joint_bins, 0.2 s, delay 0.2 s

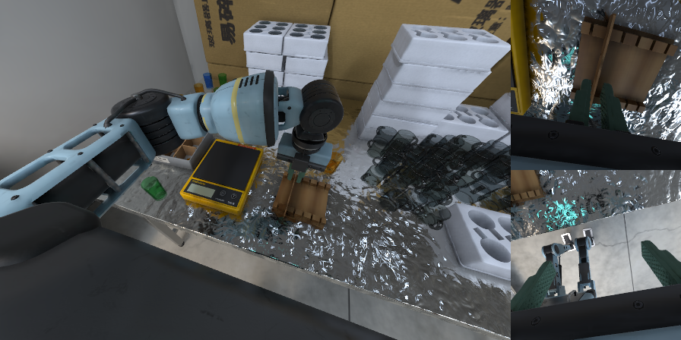R joints 155 61 -81 128 -52 108 -105, 327 -258 323, 0 0 -100, 0 -100 0, 110. L joints 114 12 -81 90 82 -98 75, 501 3 99, 0 2 -100, -5 -100 -2, 14. Torso joints 340. Base. Head 18 52. Camera 208 22 474, 59 19 -79, 30 -95 0

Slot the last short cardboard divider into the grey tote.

128 128 128 128 128 128 128 255 128 128 128 128 128 128 128 32 128 128 128 128 128 128
